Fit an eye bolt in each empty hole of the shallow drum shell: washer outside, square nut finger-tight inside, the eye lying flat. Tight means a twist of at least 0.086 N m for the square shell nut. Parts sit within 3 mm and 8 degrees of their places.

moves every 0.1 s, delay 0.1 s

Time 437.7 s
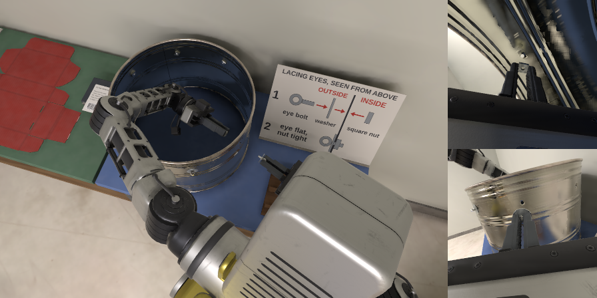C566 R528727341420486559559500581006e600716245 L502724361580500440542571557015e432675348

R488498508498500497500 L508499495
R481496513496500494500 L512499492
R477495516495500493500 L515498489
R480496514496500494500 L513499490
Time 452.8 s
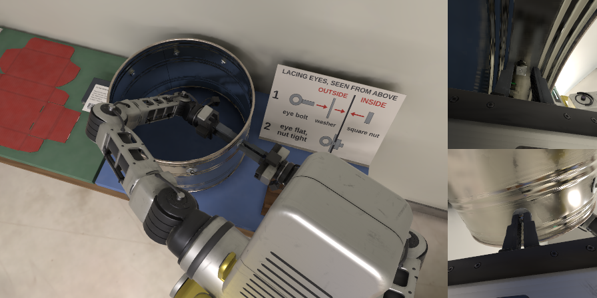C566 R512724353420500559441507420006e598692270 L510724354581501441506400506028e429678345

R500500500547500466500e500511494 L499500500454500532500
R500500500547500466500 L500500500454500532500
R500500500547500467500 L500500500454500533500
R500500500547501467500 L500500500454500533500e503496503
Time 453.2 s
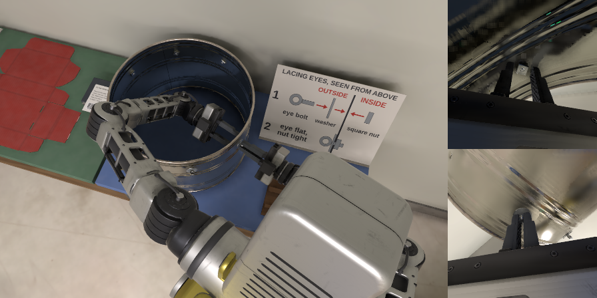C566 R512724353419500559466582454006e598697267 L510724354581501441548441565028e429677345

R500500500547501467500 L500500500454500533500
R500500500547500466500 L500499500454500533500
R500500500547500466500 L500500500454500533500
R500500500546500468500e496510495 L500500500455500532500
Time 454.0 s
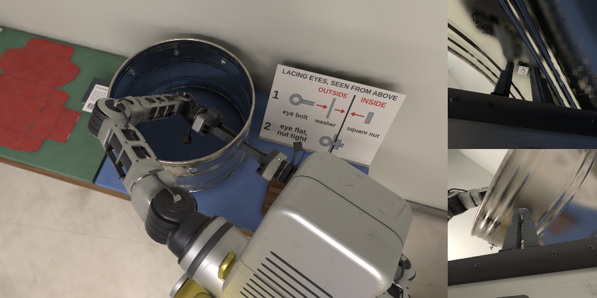C566 R512724353419500559544567560006e596706262 L510724354580500440542571556028e431676347

hold
hold
hold
hold
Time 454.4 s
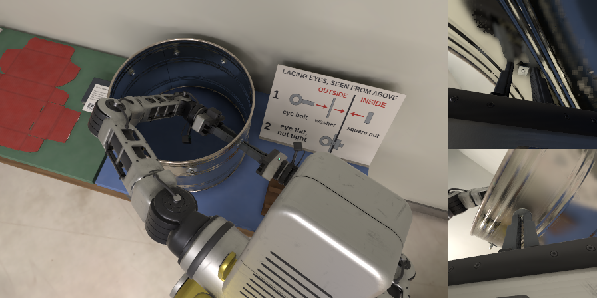C566 R512725353419500559544567560006e596706262 L510724354580500440542571556028e431676347

hold
L500500500500500500471
hold
hold
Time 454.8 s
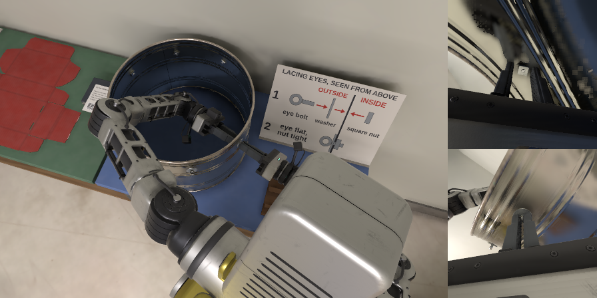C566 R512724353419500559544567560006e596706262 L510724354580500440542571557015e431676347

hold
R500501500494500504500 L500500500506500496500
R500501500476500517500 L500500500523500484500
R500501500460500528500 L500500500539500472500
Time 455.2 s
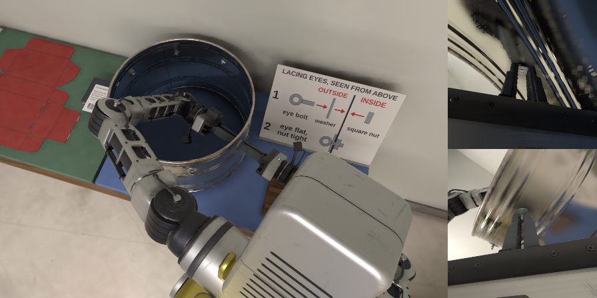C566 R512724353419499559539575554006e596706263 L510724354580500440546563562015e431676347

R500500500454500532500 L500500500545500468500
R500500500453500533500 L500499500546500467500e499498500
R500500500453500534500 L500499499546500467500
R500500500453500534500e502485509 L500499500546500467500
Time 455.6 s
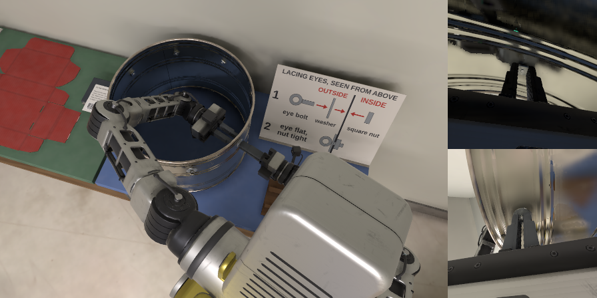C566 R512724352419500559499600499006e597702265 L510724354580501440560496580015e430676346

R500501500453500533500 L500500500546500467500
R500501501453500533500 L500500500546500467500
R500501500453499533500 L501499500545500467500
R500500500453499533500 L501499500545501466500
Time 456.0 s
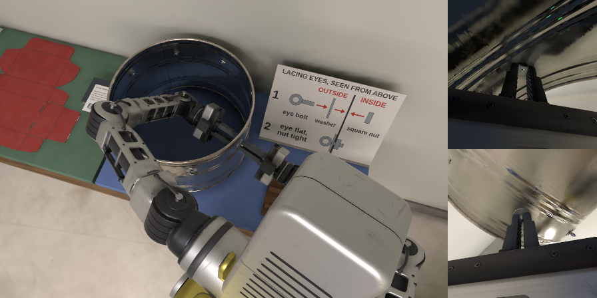C566 R512724353420499560453562437006e598696268 L510724354581502441538422549015e429677345

R499501500453500533500 L500499500546501466500
R499501500453500534500e497486508 L500499500546500467500
R500500500453499534500 L501499500546500467500
R500501500452499533500 L501499500546500466500
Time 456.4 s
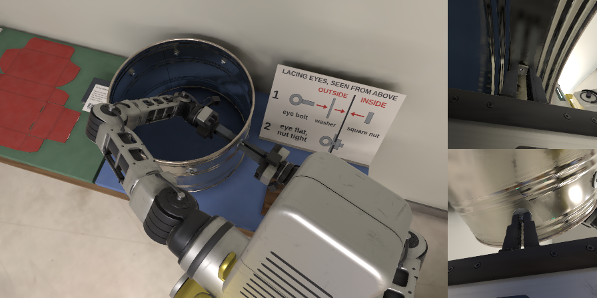C566 R512724353420499560442479421006e597690272 L510724354581502441490402484015e429678344

R499501500452499533500 L500499500545500466500
R499501500453500534500e495489507 L500499500545500467500
R499501500453500534500 L500499500546500467500
R499501500459499529500 L501499500540500471500e501500501
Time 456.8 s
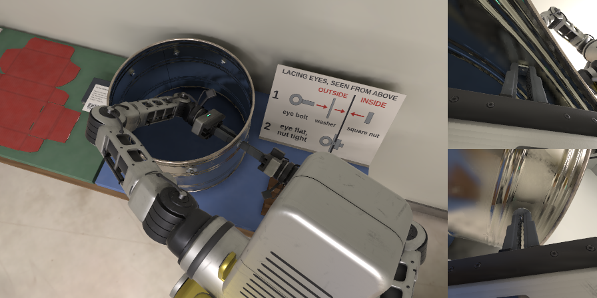C566 R513724353420499560473411463006e596684275 L510724354581501442450450429015e428679344

R500501500477499516500 L501499500523500483500
R499501500492500505500
R499501499
hold
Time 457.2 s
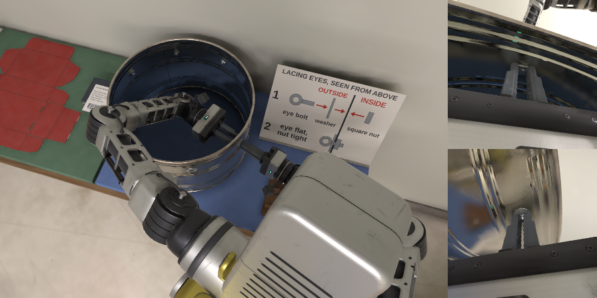C566 R513724353419499559501400500006e595682276 L511724354581500442442495419015e428679344

hold
L500500500500500500514
hold
R499501500501500499500
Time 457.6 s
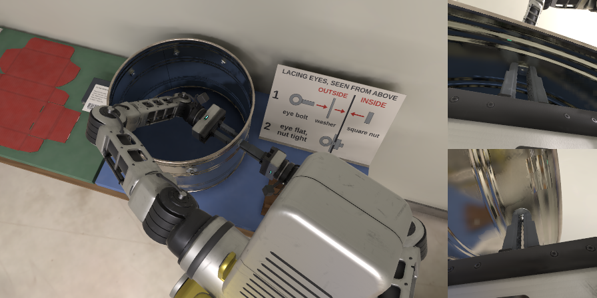C566 R513725353420500559501400501006e595682276 L511724354581500442442495419029e428679344

hold
hold
hold
L500500500499500500500
R500499500514500490500 L500500500486500510500
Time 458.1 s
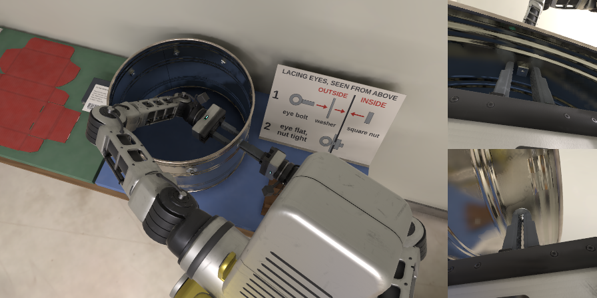C566 R512725353420500559500400500006e595682276 L511724354581500442442495419029e428679344

R500499500534500476500e502504497 L500500500467500523500
R499500500545500468500 L500500500457500531500
R500500500547500466500 L500500500454500533500
R500500500547501466500e504510494 L500500500454500533500
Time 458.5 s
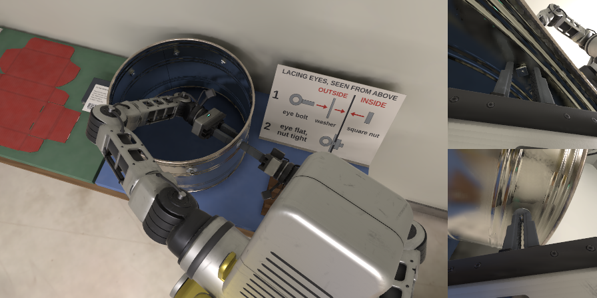C566 R512724353419499559466419452006e596684275 L511724354581501442454438436029e429679344

R500500500547500467500 L500500500454499533500
R500500500547500467500 L500500500454499533500
R500500500547501466500 L499500500454500532500
R499500500547501466500 L499501500454500532500
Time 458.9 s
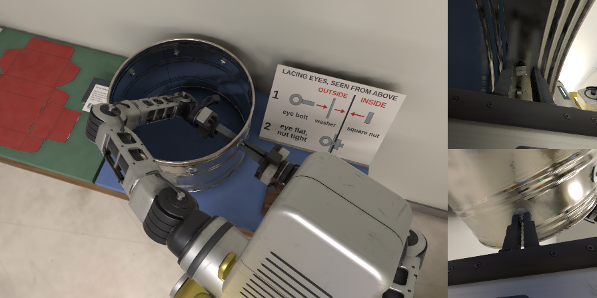C566 R512724353419499559441505420006e597691271 L510724354581501441504400505029e429678345

R500500500547500466500e501512494 L500500500454500533500
R500500500547500467500 L500500500454500533500
R500500500547500467500 L500500500454500533500e503496503
R500500500547501467500 L500500500454500533500
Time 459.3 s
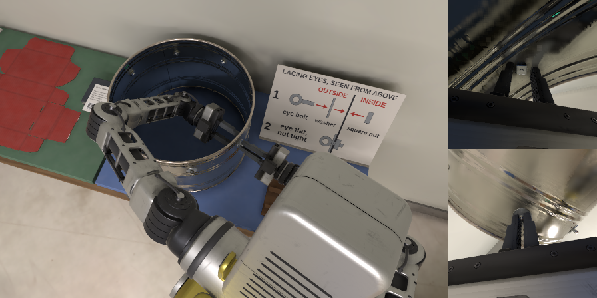C566 R512724352419499559460573445006e598696268 L510724354581501441544432558029e429678345

R500501500547501466500 L500500500454500533500
R500501500547500466500 L500500500454500533500
R500500500547500467500e498511495 L500499500454500533500
R500500500547500467500 L500500500454500533500
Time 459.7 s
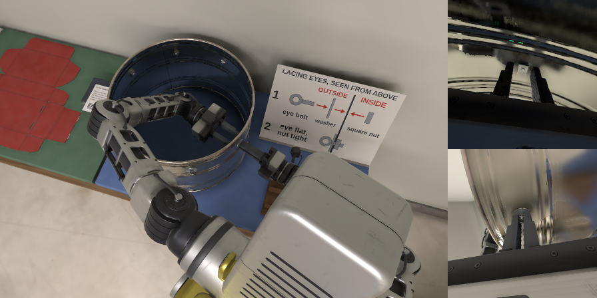C566 R512725353419500559508599512006e597702265 L510724354580501440559511580029e430676346

R500500500546500467500 L500500500455500532500e503497503
R500500500533500477500 L500500500468500523500
R500500500514500491500 L500500500486500509500
L500501500497500502500
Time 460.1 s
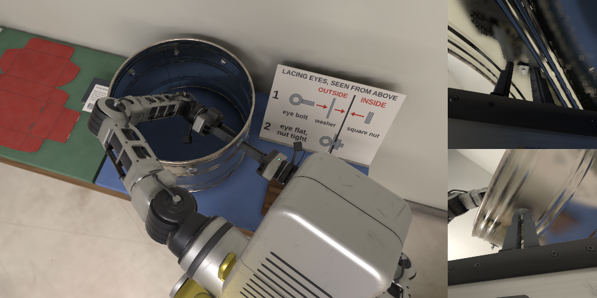C566 R512725353419499559543567560006e596706262 L510724354580500440542571556029e431676347

R500500500500500500500 L500500500
hold
hold
hold
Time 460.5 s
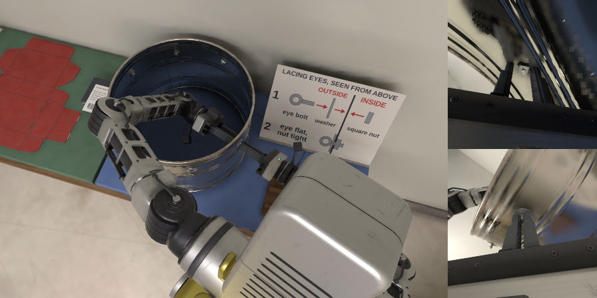C566 R512725353419499559543567560006e596706262 L510724354580500440542571556029e431676347

hold
hold
hold
hold
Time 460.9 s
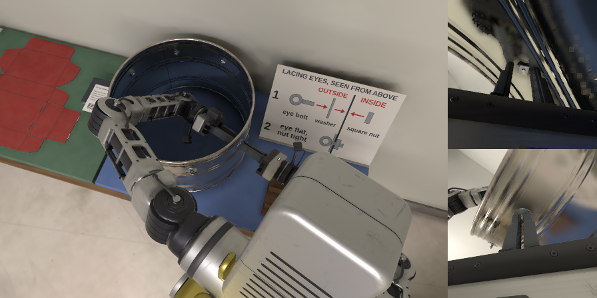C566 R512725353419499559543567560006e596706262 L510724354580500440542571557029e431675347

L500500500500500500471
hold
hold
hold
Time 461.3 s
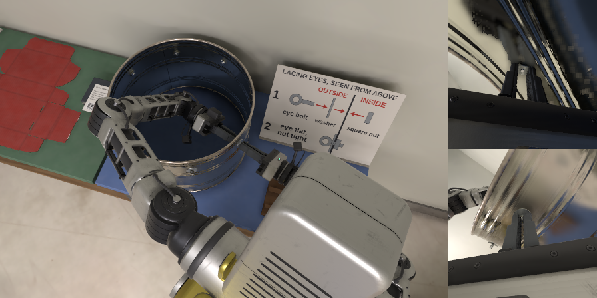C566 R512724352419499559543567560006e596706262 L510724354580500440542571557015e431675347

R500500501491501506500 L500500500506500495500
R500500501472500519500 L500500500518500487500
R500500500458500530500 L500500499527500480500
R500500500453500533500 L500500499531500478500
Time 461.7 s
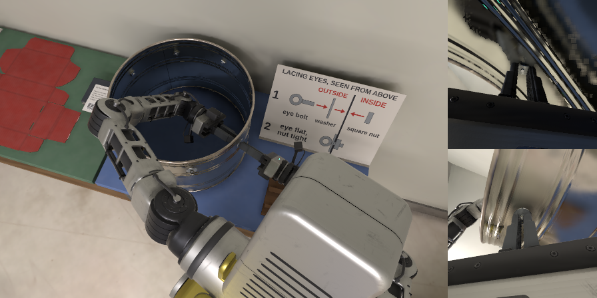C566 R512724353419499559527588539006e596705263 L510724354580500440550553568015e431676347

R500500500453500533500 L500500500531500478500
R500500501453500533500e502484509 L500500500531500478500
R500500500453500534500 L500500500531500478500
R500500500453500534500 L500500500531500478500
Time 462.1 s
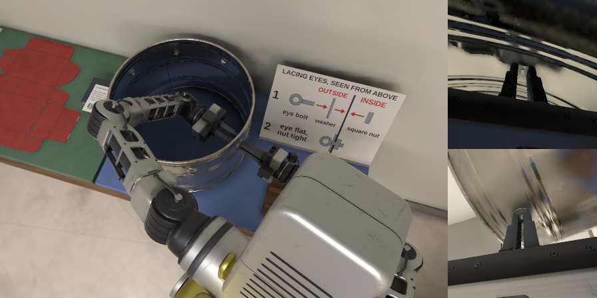C566 R512724353419499559471588462006e598698267 L511724354580501440559490580015e430677346

R500500500453500533500 L500500500531500478500
R500500500453499533500 L500500500531500477500
R499500500453499534500e498483510 L500500500530500477500
R499500500453500534500 L500499501530500478500
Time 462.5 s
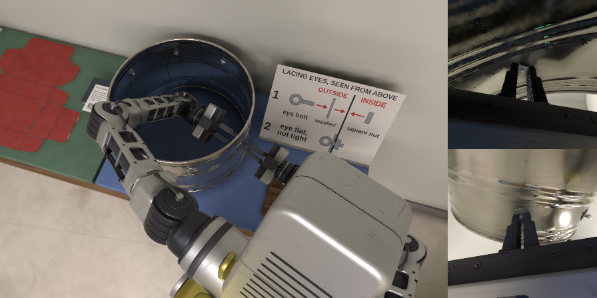C566 R512724353419500559443529423006e598694269 L511724354580501441549443566015e430677345

R500500500453500533500 L500499501531500478500
R500500500453499533500 L500499500531500477500
R499501500453499534500e496486509 L500500501531500477500e501499499
R499501499453500534500 L500500501531499478500
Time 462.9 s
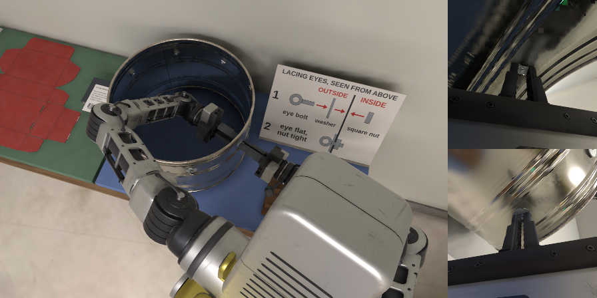C566 R512724353419500559451445433006e597688273 L510724354580501441523407530015e429678345

R499500499453500533500 L500499501531499478500
R499500499453499533500e495488507 L500499501531500477500
R499501499462499528500 L500499501533500476500
R500501500481500514500 L501499501537499473500
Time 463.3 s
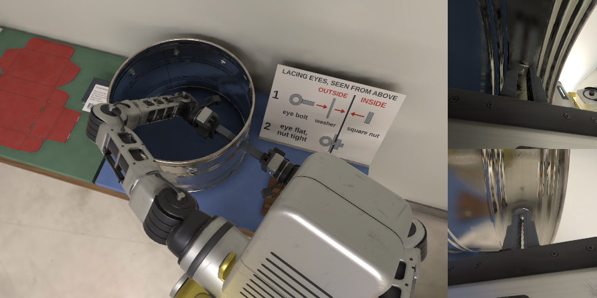C566 R513724353420499560493401490006e595683276 L511724354581501441489402483015e429678345

R499501499 L500499501540500471500
R499501499499499500500 L500499500541500470500
L500499500541500469500
L500499500542500469500e501500501
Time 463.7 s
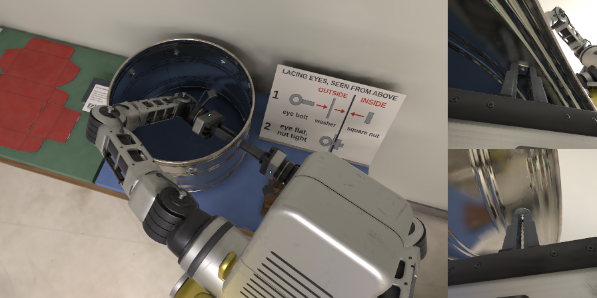C566 R513724353419499559501400500006e595682276 L511724354581500442450450429015e428680344

L500499500542500470500
L500499500542500470500
L500499500540501471500
L500499499535501475500
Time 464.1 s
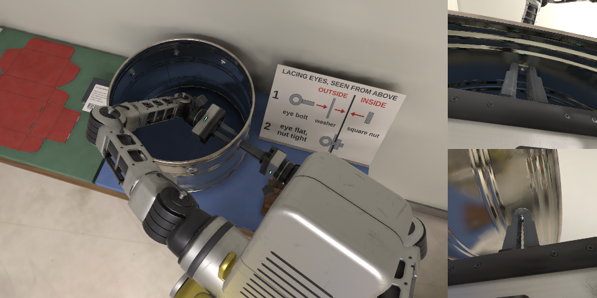C566 R513724353419499559501400500006e595682276 L511724354581500442443515420016e428680344

L500499499529500479500
L500499499522500484500
L500499499515500489500
hold
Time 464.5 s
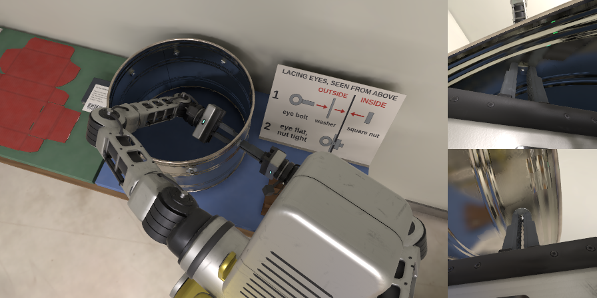C566 R513724353419499559501400500006e595682276 L511724354581499442453559435017e428681343

hold
hold
L501500500501500499527
hold
hold
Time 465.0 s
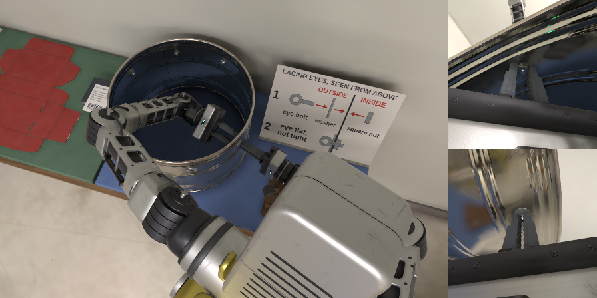C566 R513724353419499559501400500006e595682276 L511724354581499442454561435022e428681343

hold
hold
hold
R500500500500500500500
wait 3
R500500500500500500524 L497502500
L493502502
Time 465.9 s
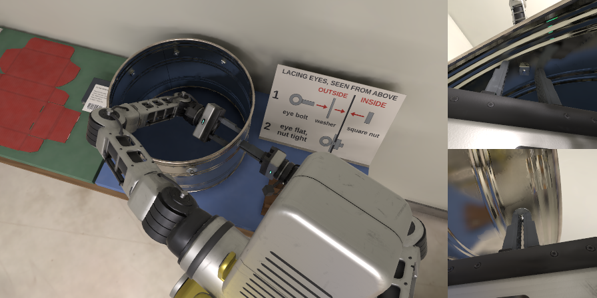C566 R513724353419499559501400500006e595682276 L511723354581499442455562436043e428681343

L489497507498500504500
L486491510495499510500
R500500499 L487481510490498519500
R501501498503500497500 L490471508484496527500
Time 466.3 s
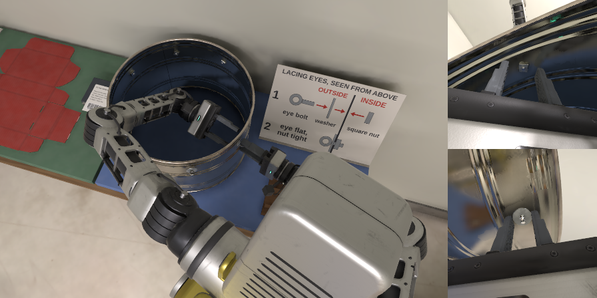C566 R513724353419499559501400500030e595682276 L506722357581503442450556434044e426678343

R501501498516500489500 L493465506480494533500
R500500499529500480500 L494463504479492536500
R500500500535501475500e503506496 L492464504479488537500
R501500500536501474500 L487467503478485538500
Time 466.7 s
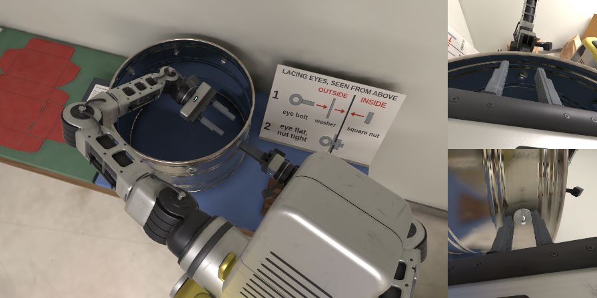C566 R513725352419499559485404478030e596684275 L503708360579526445441509420044e419666337

R500500500537500473500 L478475502479482538500
R500500500537500473500 L469486501480479537500
R500500500537500473500e502508496 L460495499481476535500
R500501500537500474500 L454501498483474534500
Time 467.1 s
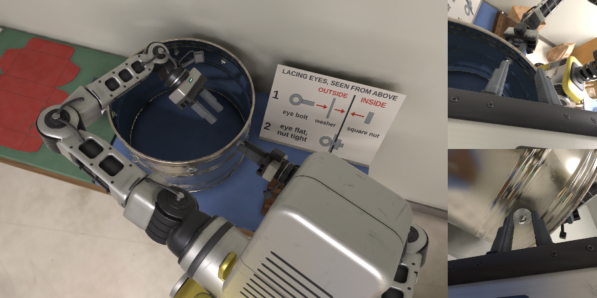C566 R513724352419500559451443433030e597687273 L493697361569555453475457413044e413657330

R500500500537501474500 L452503498485472533500
R500500500537501473500e502510494 L451503498486470532500
R500500500537500473500 L451503498489467531500e496469472
R500500500537500474500 L451503498491466530500
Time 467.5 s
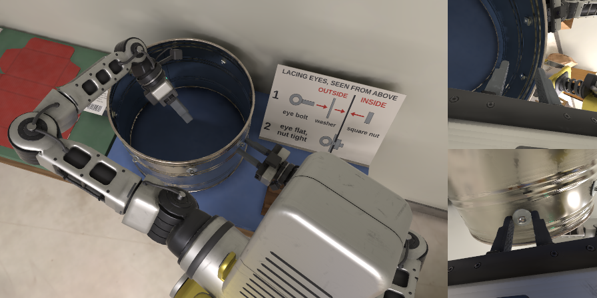C566 R513725352420500560441510420030e598691270 L473698360553577464537441428044e408644318

R500500500537501474500 L451502498493464527500
R501500500537501473500 L451501498495462526500
R500500500537500473500 L450501499498461525500
R500500500537500474500 L451501499500461523500
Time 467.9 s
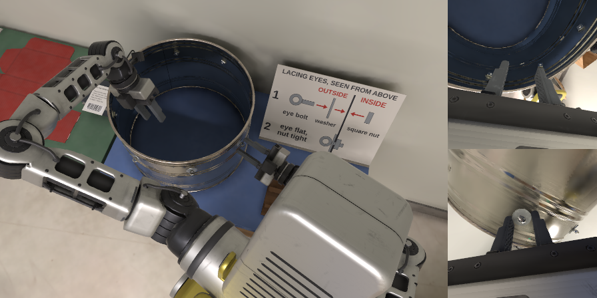C566 R513725352420500560458571444030e598697267 L451699360532592479588463470044e409629306

R500500500537500474500e499509495 L452502499502461520500e511478478
R500500500535500475500 L454503499504462519500e501493478
R499500500523500483500 L462508499505468515500e499498484
R498500500 L472514499505477510500
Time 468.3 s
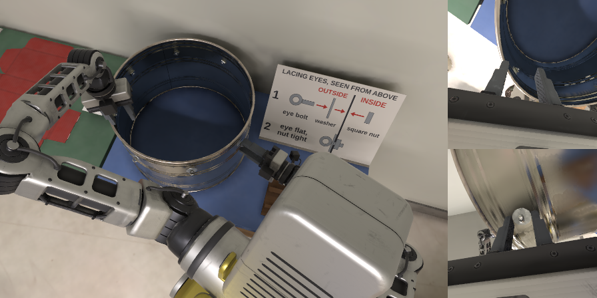C566 R513725352419499559494600493030e598700265 L430699359509599495596493527044e413620296

L485521499503487506500
L495525500
L499522500
L500514500500500500500
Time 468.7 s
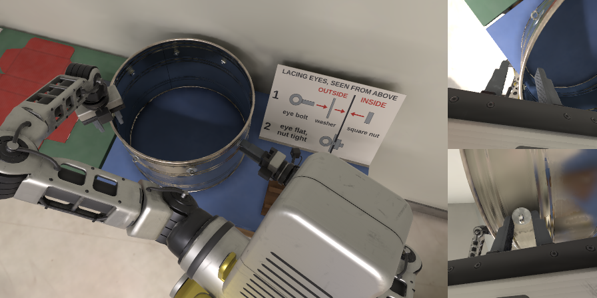C566 R512725352419500559500600500030e597701265 L422708359499600500588501548044e414619296

R500500499 L500506500
L500502500
hold
hold
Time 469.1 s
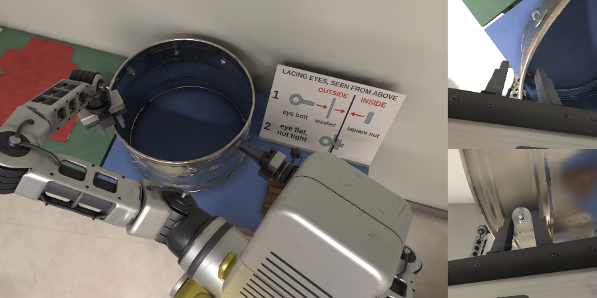C566 R512725352419500559500600500030e597701265 L421712359499600500588501548044e413620298

R500500500500500500470 L500500500500500500460
L500500500500500500460
L500500500500500500464
hold
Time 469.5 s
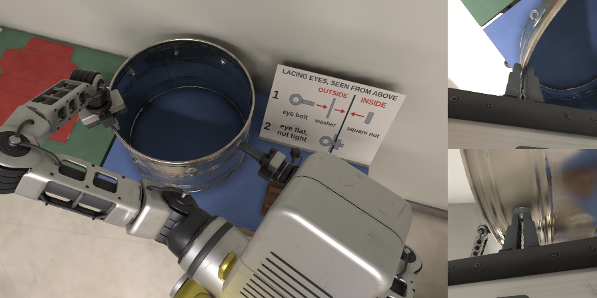C566 R512724352419499559499600500006e597701265 L422712359499600500587500549007e413620298

R500501500 L498500500
R497501495 L496500505500505501500
R492501489500501499500 L492500512500509501500
R485501481500501500500 L489500521500514500500
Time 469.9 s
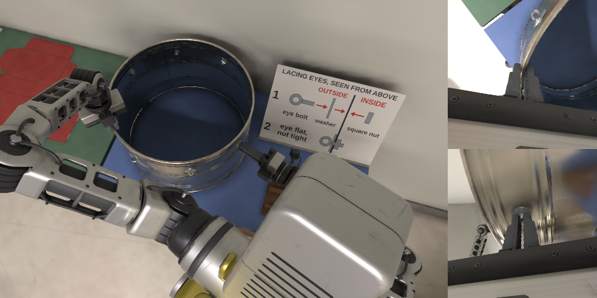C566 R511724351420500560500600500006e598702264 L421712360499600500588501547007e413620298

R480501475 L488500529500518500500
R476501473500500500500 L490499533501520500500
R474501474500500500500 L492499533501520500500
R471501475500500500500 L494498532501520501500
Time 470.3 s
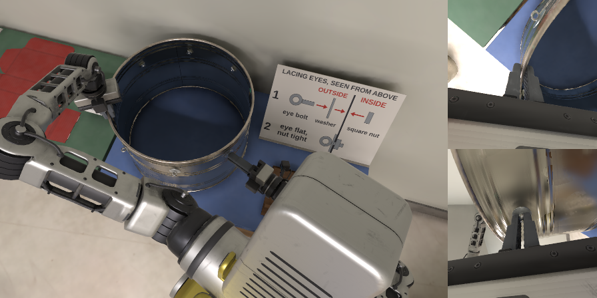C566 R502724342422500562500600500006e596710258 L417712372500600499597501525008e411627306

R470502477 L496498532502520500500
R468501479500500500500 L499498532501519500500
R467501481 L502498532501519500500
R465501483500500500500 L504498532501520500500
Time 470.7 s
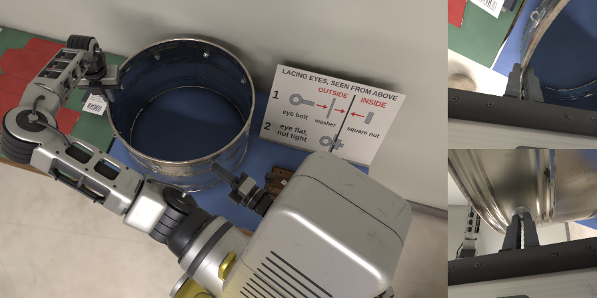C566 R490724334423500564500600500006e588721251 L416712386499600500600501499008e411635316

R465501486 L506498531500520500500
R469501489 L506498525501516500500
R477501493500499500500 L506498517501512500500
R486501495 L505498509500508500500
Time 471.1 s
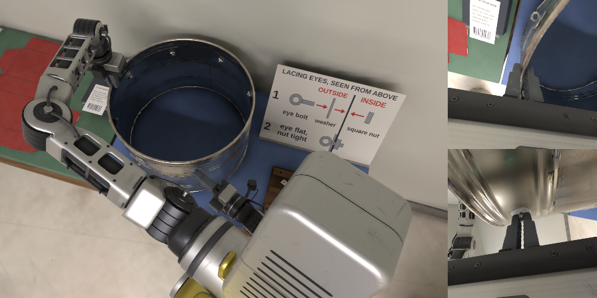C566 R478724330424499565500600501006e576728248 L417712398499600500597501476008e413644326

hold
R496501498
R497501498500499500500
hold
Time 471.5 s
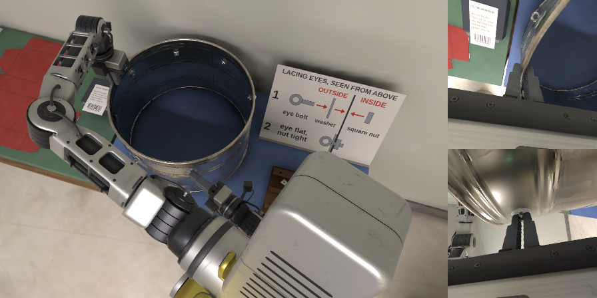C566 R476724329424500565500600500006e573729247 L418712400499600500596501473007e414646328

hold
R500500500500500500500 L500500500500500500500
hold
hold
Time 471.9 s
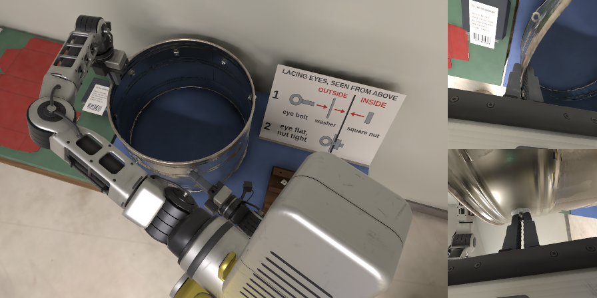C566 R476724329424500565500600500006e573729247 L418712400499600500597501474007e414647328

hold
R500500499500500500515 L500500499500502500535
R500500499500500500514
hold
hold
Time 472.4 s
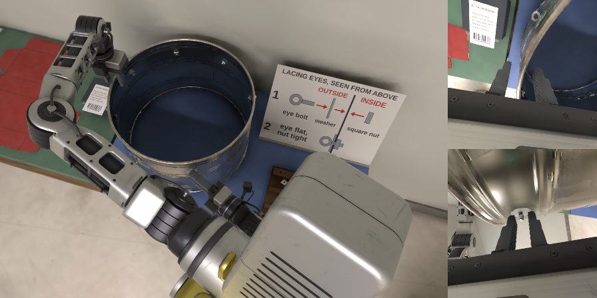C566 R476724329424500565500600500020e573729247 L418712400499600500596501473042e414647328

hold
R501500498 L500495500500501500500
R502501494500499500500 L501488500500502500500
R507499491504499498500 L503482499500502499500
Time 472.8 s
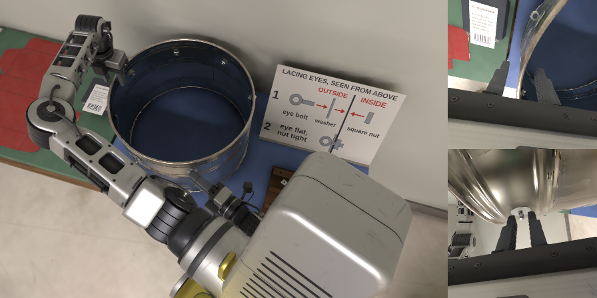C566 R476724328424500565500600500020e574729246 L418710400499600501596501471042e414646328

R514496492509499496500 L505478499
R522492499519499493500 L513485499500503497500
R528489508529498488500 L523499499499506494500
R530490512535495484500 L534514499499508491500
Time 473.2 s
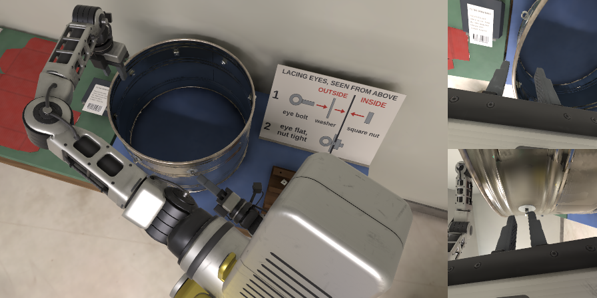C566 R484722327423493563509597522020e579728244 L422704399503600500595498468042e414644327

R531494510537492480500 L543525498499509490500
R531502506536489476500 L549528497499511490500
R531511502533486473500 L552525496499512490500
R534521500528484470500 L554520496500513490500
